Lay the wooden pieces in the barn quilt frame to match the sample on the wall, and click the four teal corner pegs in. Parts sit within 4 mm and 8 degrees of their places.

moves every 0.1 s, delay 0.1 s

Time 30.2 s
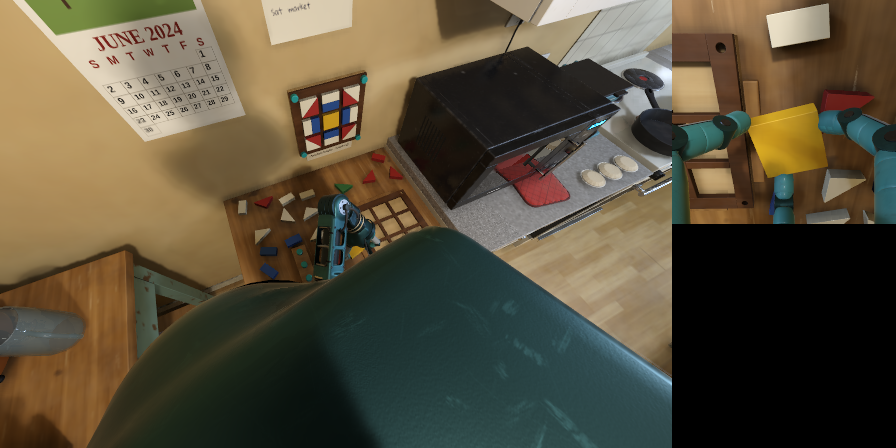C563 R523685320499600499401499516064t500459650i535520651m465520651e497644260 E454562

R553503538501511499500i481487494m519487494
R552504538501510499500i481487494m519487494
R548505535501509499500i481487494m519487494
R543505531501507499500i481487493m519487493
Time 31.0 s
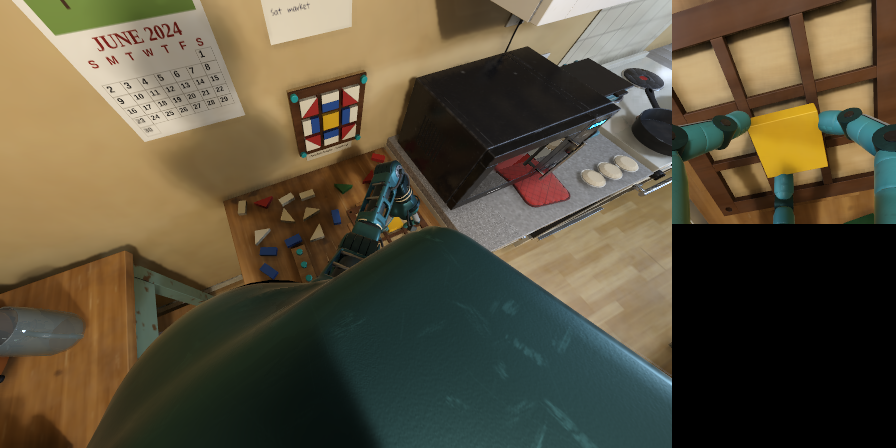C563 R555689342499600500407499536064t500459650i535520651m465520651e514626288 E454562

Ri481487493m519487493
Ri481487493m519487493
Ri481487493m519487493
Ri481487493m519487493
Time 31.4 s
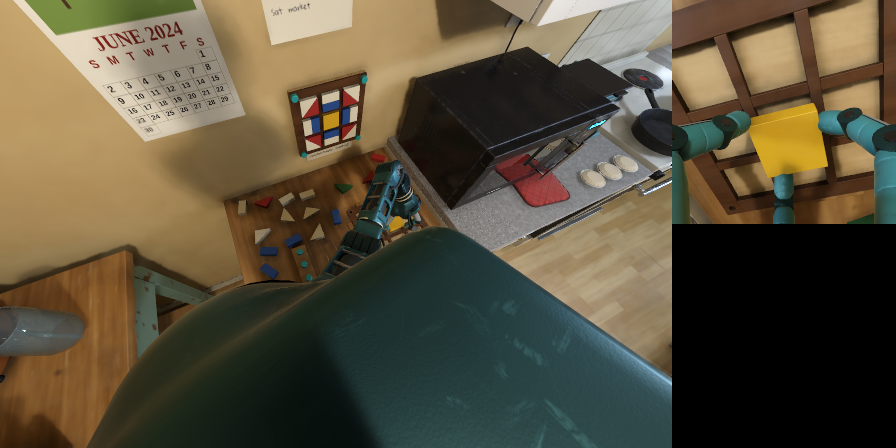C563 R555689343500600500407500536064t500459650i535520651m465520651e514626288 E454562

R500503500499499498500i481487493m519487493
R500506500498499496500i482487493m519486493
R500509500497499495500i482487493m519486493
R500509500498500496500i482487493m519486493
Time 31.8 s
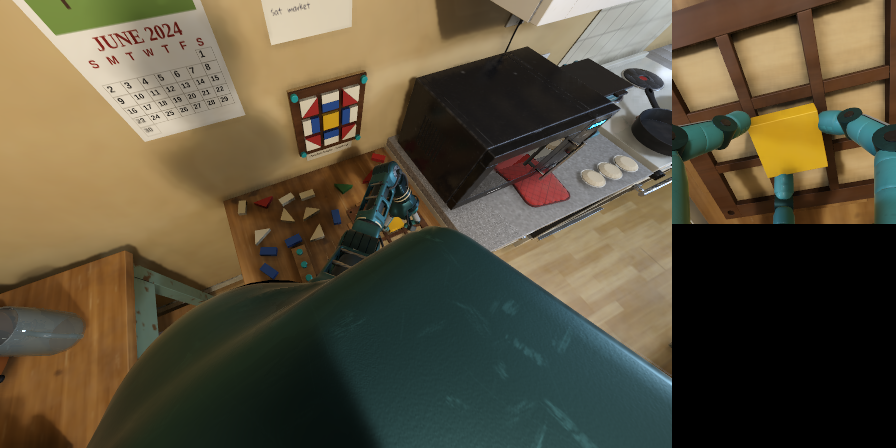C563 R556691343504600498406505535064t500459650i535520651m465520651e513626289 E454562

R500508500499500497500i482486493m519486493
R499506500i482486494m519486494
R499503501i482486494m519486494
R498501501i482486493m519486493
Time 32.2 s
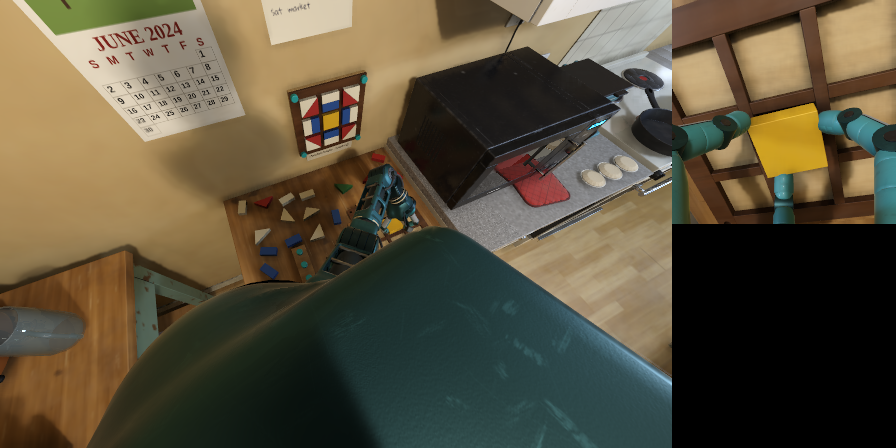C563 R555694343507600497407507535064t500459650i535520651m465520651e513625290 E454562

R498501501500500501500i482486493m519486493
R499502500i481486493m519486493
R501503499501500503500i482486493m519486493
R501504499502500505500i482486493m519486493
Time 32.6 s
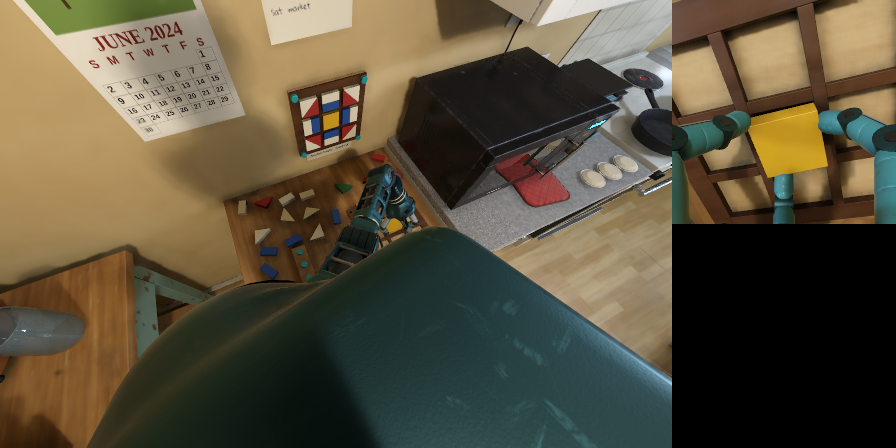C563 R555695343505600497406505535064t500459650i535520651m465520651e513625290 E454562

R501503499502500504500i482486493m519486493
R501501500501500502500i482486493m519486493
Ri482486493m519486493
Ri482486493m518486493
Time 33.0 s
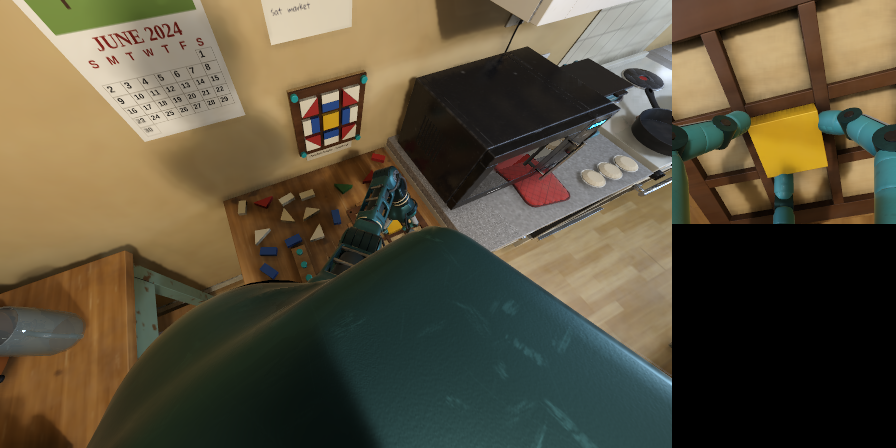C563 R555696343501600499406501535064t500459650i535520651m465520651e514625290 E454562

Ri482486493m518485493
Rt500509498i491493498m510492498
R500499500t500500501i499500500m501500500
Rt500499501i501500501m499500501
Rt500499502i501501501m499501501
Rt500499502i501501501m499501501
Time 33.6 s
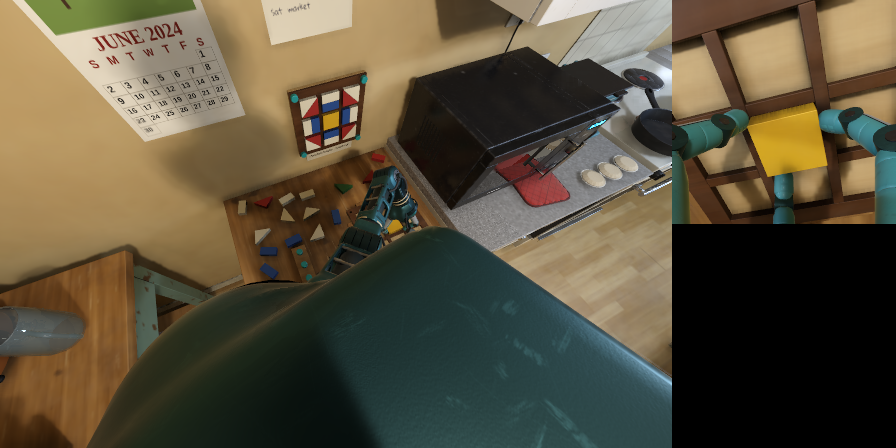C563 R555695343501600499406501535069t500457651i537521652m463521652e514625289 E454562

Rt500498502i501501501m498501501
Rt500498500
Rt500499500
hold
R499496500t500506493i495497492m504498492
R498489500t500510488i491495485m509495485
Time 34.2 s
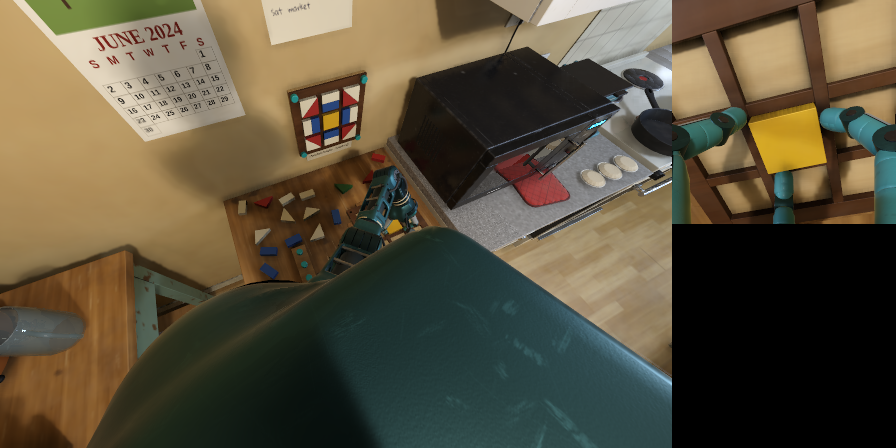C563 R555695343501600499406501535071t500455652i538522652m462522652e514625289 E454562

R491481503500497500500t500512485i491495485m510495485
R482476506500494500500t500511490i492496491m508495491
R471473510500491500500t500506499i496498501m504498501
R461470513500488500500t500494505i499500499m500500499
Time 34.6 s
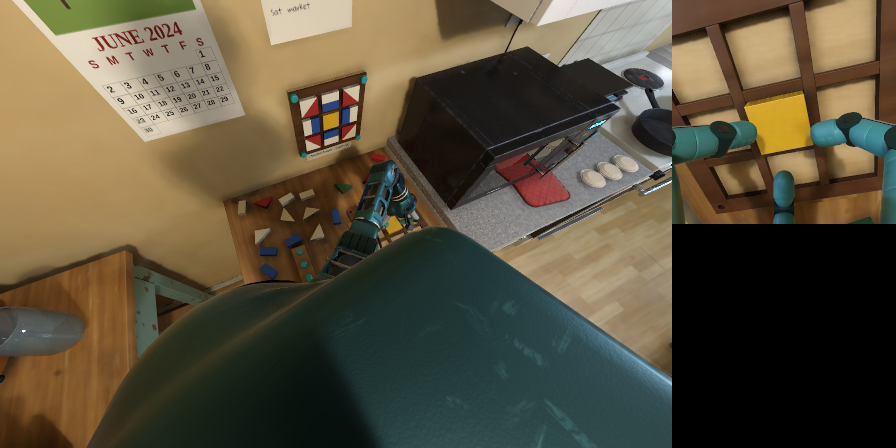C563 R550687345501600500405501530044t500470637i527515637m474515637e510628288 E454562

R453468516500486500500t500496501i498499499m501499499
R449469518499484501500t500501496i500500498
R447469519499484501500t500506495i499499499
R446469519500484501500t500503498i495497498m505497498
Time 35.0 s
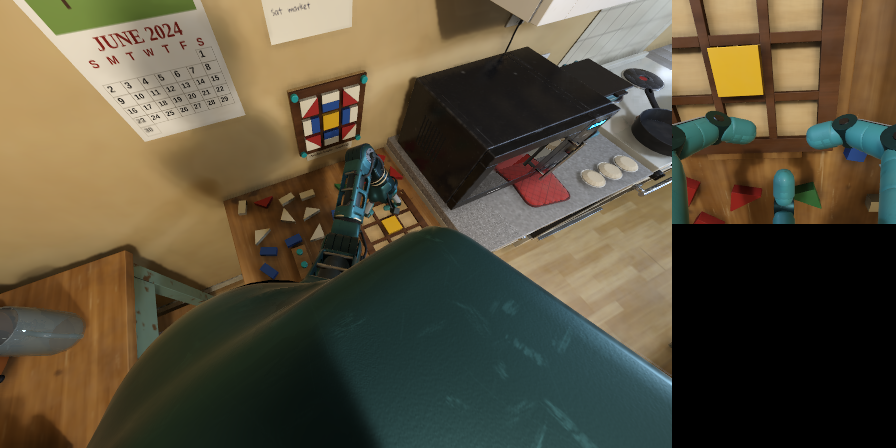C563 R528672352501600499400501506042t500469637i525515637m475514637e500628290 E454562

R446470519500483501500t500507496i487493493m512493493
R445470519500483501500t500501500i501500500m499500500
R445471519500484501500
R445471519500484501500
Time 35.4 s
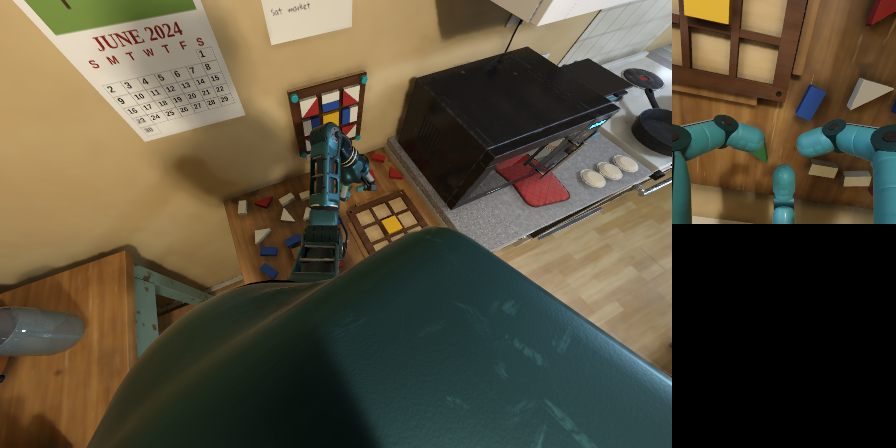C563 R508661359501600500401501485031t500473635i519511634m480511634e490623295 E454562

R445472519500484500500
R445473519500484500500
R444473519500485501500
R444472519500485501500
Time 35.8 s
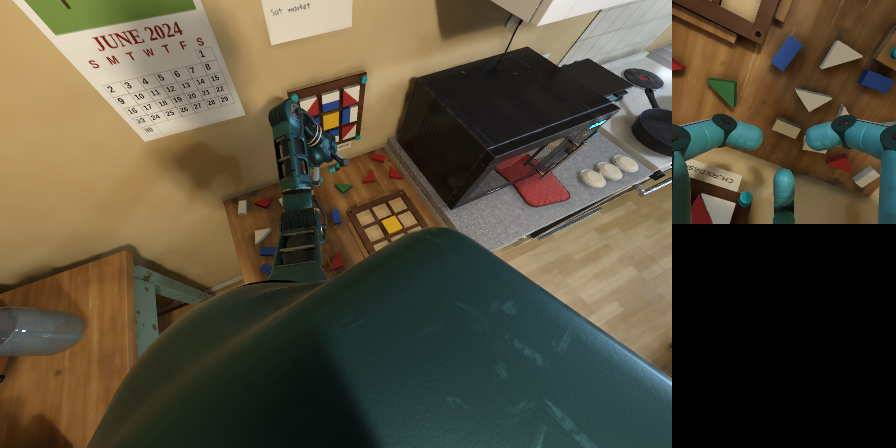C563 R485650367501600500407501463040t500472637i525514636m475514636e478614301 E454562

R446473519501486501500
R451476517501487501500
R460481514500490501500
R469485511500493500500
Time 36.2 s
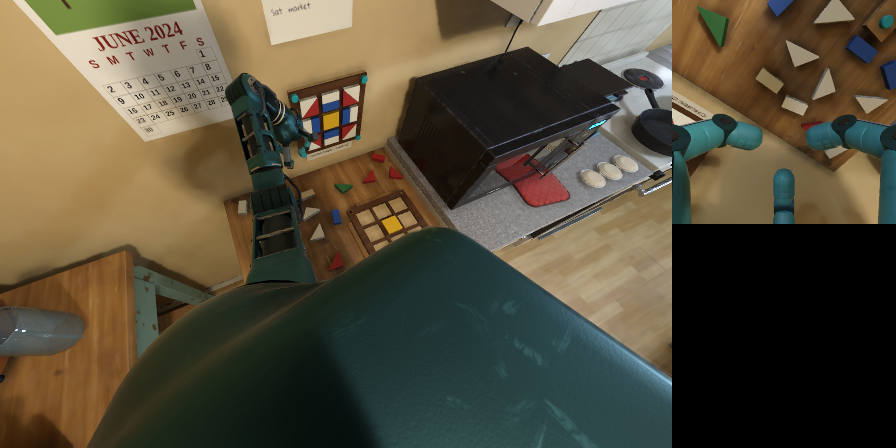C563 R463639375500600500416500445040t500472637i525514636m475514636e467601307 E454562

R481490507501495500500
R492496503
hold
hold
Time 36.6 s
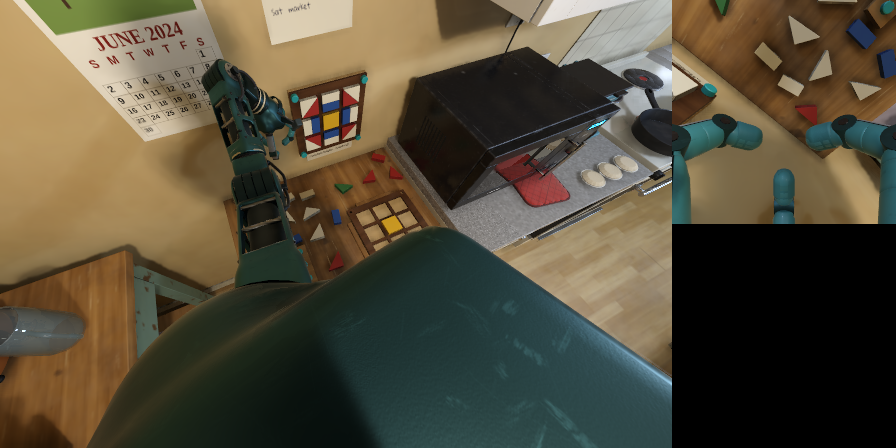C563 R456636377500600500420500441040t500472637i525514636m475514636e464597308 E454562

hold
R500502500
R500507500e500506500
R500512500e500513501
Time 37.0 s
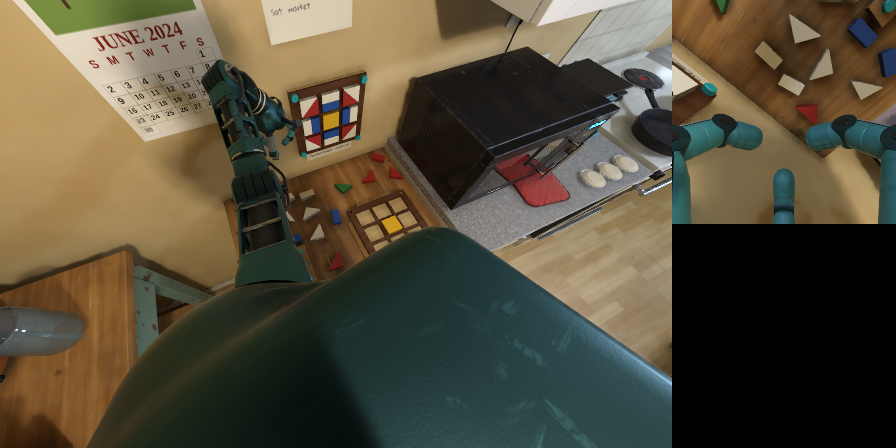C563 R456636378500600500419500441040t500472637i525514636m475514636e464598308 E454562

R500517499e500518501
R500520500e500520500
R500525500e501521500
R500525500e501522500
